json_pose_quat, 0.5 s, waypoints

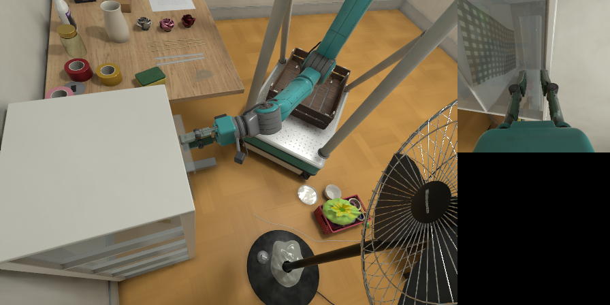R 985 -249 850, 70 -69 -17, 12 -12 99, 26. Camera 1266 -49 1392, -50 -14 -86, -46 88 12
{"arm": {"position": [0.985, -0.249, 0.850], "rotation": [0.595, 0.705, 0.294, 0.249], "gripper": 0.026}}

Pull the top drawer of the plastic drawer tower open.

{"arm": {"position": [0.845, -0.110, 0.849], "rotation": [0.592, 0.707, 0.295, 0.248], "gripper": 0.000}}
